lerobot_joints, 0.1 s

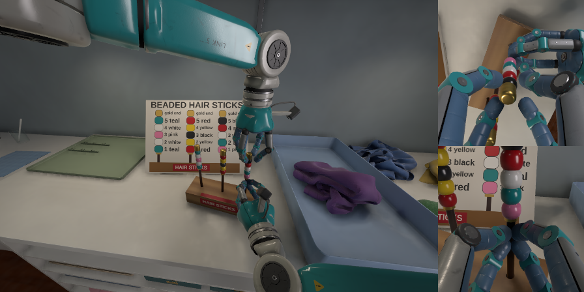R joints 27 18 -80 80 -67 -72 -112, 467 -78 98, 100 8 0, 6 -71 -70, 4, tips 0 -9 121, 9 0 123, 0 9 122, -9 0 123. L joints 86 -1 -81 48 -93 80 -65, 476 -78 197, 0 1 -100, -64 -76 0, 25, tips 0 19 123, 19 0 123, 0 -19 123, -20 0 123. Torso joints 562. Base. Head 0 30. Camera 167 0 401, 87 0 -50, 0 -100 0
{"right_j1.pos": 26.6, "right_j2.pos": 17.7, "right_j3.pos": -79.9, "right_j4.pos": 79.5, "right_j5.pos": -67.2, "right_j6.pos": -72.3, "right_j7.pos": -112.3, "right_grip.pos": 4, "right_thumb_x.pos": 0.0, "right_thumb_y.pos": -8.6, "right_thumb_z.pos": 121.2, "right_index_x.pos": 9.3, "right_index_y.pos": 0.0, "right_index_z.pos": 122.8, "right_middle_x.pos": 0.0, "right_middle_y.pos": 9.3, "right_middle_z.pos": 122.4, "right_ring_x.pos": -9.2, "right_ring_y.pos": 0.0, "right_ring_z.pos": 122.6, "left_j1.pos": 86.0, "left_j2.pos": -0.6, "left_j3.pos": -80.9, "left_j4.pos": 48.0, "left_j5.pos": -92.7, "left_j6.pos": 79.7, "left_j7.pos": -65.4, "left_grip.pos": 20, "left_thumb_x.pos": 0.0, "left_thumb_y.pos": 19.2, "left_thumb_z.pos": 123.2, "left_index_x.pos": 19.3, "left_index_y.pos": 0.0, "left_index_z.pos": 122.9, "left_middle_x.pos": 0.0, "left_middle_y.pos": -19.3, "left_middle_z.pos": 123.5, "left_ring_x.pos": -19.7, "left_ring_y.pos": 0.0, "left_ring_z.pos": 123.2, "t1.pos": 561.9, "forward.pos": 0.0, "left.pos": 0.0, "turn_left.pos": 0.0, "pan.pos": 0.0, "tilt.pos": 30.0}

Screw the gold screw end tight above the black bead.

{"right_j1.pos": 26.6, "right_j2.pos": 17.7, "right_j3.pos": -79.9, "right_j4.pos": 79.6, "right_j5.pos": -67.2, "right_j6.pos": -72.3, "right_j7.pos": -112.3, "right_grip.pos": 0, "right_thumb_x.pos": 0.0, "right_thumb_y.pos": 9.9, "right_thumb_z.pos": 107.7, "right_index_x.pos": -21.7, "right_index_y.pos": 0.0, "right_index_z.pos": 97.3, "right_middle_x.pos": 0.0, "right_middle_y.pos": -20.2, "right_middle_z.pos": 97.9, "right_ring_x.pos": 21.3, "right_ring_y.pos": 0.0, "right_ring_z.pos": 97.1, "left_j1.pos": 86.0, "left_j2.pos": -1.1, "left_j3.pos": -80.9, "left_j4.pos": 46.8, "left_j5.pos": -92.6, "left_j6.pos": 79.7, "left_j7.pos": -66.2, "left_grip.pos": 11, "left_thumb_x.pos": 0.0, "left_thumb_y.pos": 14.8, "left_thumb_z.pos": 123.2, "left_index_x.pos": 15.3, "left_index_y.pos": 0.0, "left_index_z.pos": 122.9, "left_middle_x.pos": 0.0, "left_middle_y.pos": -13.9, "left_middle_z.pos": 123.5, "left_ring_x.pos": -15.3, "left_ring_y.pos": 0.0, "left_ring_z.pos": 123.2, "t1.pos": 561.9, "forward.pos": 0.1, "left.pos": 0.0, "turn_left.pos": 0.0, "pan.pos": 0.0, "tilt.pos": 30.0}
